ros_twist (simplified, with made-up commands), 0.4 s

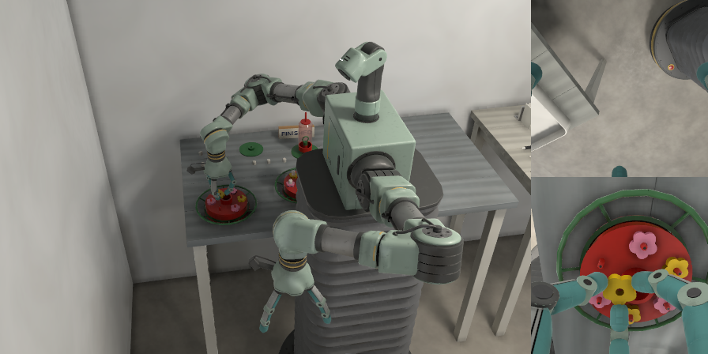R 420 -298 97, -1 0 -100, -42 -91 0, 27, tips 0 -21 147, 19 11 146, -19 11 146. L 304 422 317, 0 0 -100, 0 -100 0, 142, tips 0 82 147, 71 -41 147, -71 -41 147. Base. Camera 473 1263 1352, -11 -79 -61, -99 15 -2

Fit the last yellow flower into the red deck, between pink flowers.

right_twist: {linear: {x: 0.006, y: 0.027, z: 0.002}, angular: {x: 0.00, y: 0.00, z: 0.00}}
right_gripper: {position: 0.013}
right_thumb: {thumb_x: 0.000, thumb_y: 0.000, thumb_z: 0.000}
right_index: {index_x: 0.000, index_y: 0.000, index_z: 0.000}
right_middle: {middle_x: 0.000, middle_y: 0.000, middle_z: 0.000}
left_twist: {linear: {x: 0.000, y: 0.001, z: 0.000}, angular: {x: 0.00, y: 0.00, z: 0.00}}
left_gripper: {position: 0.142}
left_thumb: {thumb_x: 0.000, thumb_y: 0.000, thumb_z: 0.000}
left_index: {index_x: 0.000, index_y: 0.000, index_z: 0.000}
left_middle: {middle_x: 0.000, middle_y: 0.000, middle_z: 0.000}
cmd_vel: {linear: {x: 0.000, y: 0.000}, angular: {z: 0.000}}
